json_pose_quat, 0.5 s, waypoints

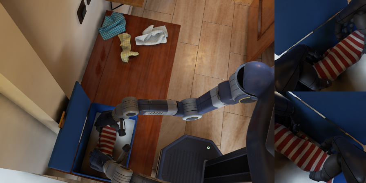R 576 -15 79, -8 18 -98, 98 18 -4, 63, tips 16 2 124, 21 82 125, 4 80 125, -13 77 122, -28 76 109. L 569 105 81, 6 -21 -98, -98 18 -10, 49, tips 19 -4 124, 21 -70 126, 4 -66 126, -13 -63 122, -28 -61 109. Base. Camera 401 215 1233, 7 -37 -93, -97 -23 2
{"right": {"position": [0.576, -0.015, 0.079], "rotation": [0.088, -0.638, -0.764, -0.045], "gripper": 0.063, "thumb": [0.016, 0.002, 0.124], "index": [0.021, 0.082, 0.125], "middle": [0.004, 0.080, 0.125], "ring": [-0.013, 0.077, 0.122], "little": [-0.028, 0.076, 0.109]}, "left": {"position": [0.569, 0.105, 0.081], "rotation": [0.041, 0.631, -0.768, 0.101], "gripper": 0.049, "thumb": [0.019, -0.004, 0.124], "index": [0.021, -0.070, 0.126], "middle": [0.004, -0.066, 0.126], "ring": [-0.013, -0.063, 0.122], "little": [-0.028, -0.061, 0.109]}, "base": [0.000, 0.000, 0.000]}

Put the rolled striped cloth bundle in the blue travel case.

{"right": {"position": [0.575, -0.015, 0.060], "rotation": [0.090, -0.638, -0.763, -0.043], "gripper": 0.049, "thumb": [0.017, 0.028, 0.122], "index": [0.021, 0.071, 0.124], "middle": [0.005, 0.071, 0.123], "ring": [-0.013, 0.073, 0.121]}, "left": {"position": [0.568, 0.105, 0.063], "rotation": [0.042, 0.630, -0.769, 0.101], "gripper": 0.035, "thumb": [0.017, -0.033, 0.121], "index": [0.020, -0.054, 0.122], "middle": [0.005, -0.057, 0.123], "ring": [-0.012, -0.058, 0.120]}}
